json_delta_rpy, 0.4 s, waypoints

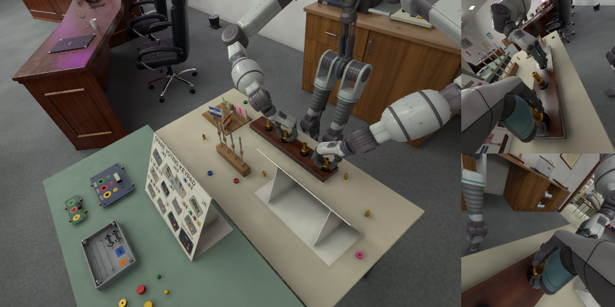R 481 113 60, 0 -1 -100, -52 85 -1, 19, tips 21 37 153, 33 76 155, 9 76 155. L 478 364 59, 1 0 -100, -38 93 -1, 18, tips 22 -37 153, 34 -76 154, 9 -75 154. Base. Camera 1161 815 1017, -31 -61 -73, -80 58 -14

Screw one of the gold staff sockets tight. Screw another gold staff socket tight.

{"right": {"position": {"x": -0.2, "y": 0.5, "z": -1.4}, "rotation": {"roll": 0.7, "pitch": -0.3, "yaw": -33.0}, "grip": 0.03, "thumb": {"thumb_x": 0.0, "thumb_y": 11.5, "thumb_z": -3.0}, "index": {"index_x": -1.0, "index_y": -4.9, "index_z": -2.0}, "middle": {"middle_x": 0.1, "middle_y": -6.1, "middle_z": -2.8}}, "left": {"position": {"x": -0.2, "y": -0.5, "z": -0.2}, "rotation": {"roll": 0.2, "pitch": 0.0, "yaw": -32.0}, "grip": 0.03, "thumb": {"thumb_x": -0.8, "thumb_y": -11.1, "thumb_z": -3.0}, "index": {"index_x": -1.0, "index_y": 5.4, "index_z": -1.6}, "middle": {"middle_x": -0.2, "middle_y": 5.2, "middle_z": -2.0}}, "base": {"forward": 0.1, "left": 0.0, "turn_left": 0.0}}
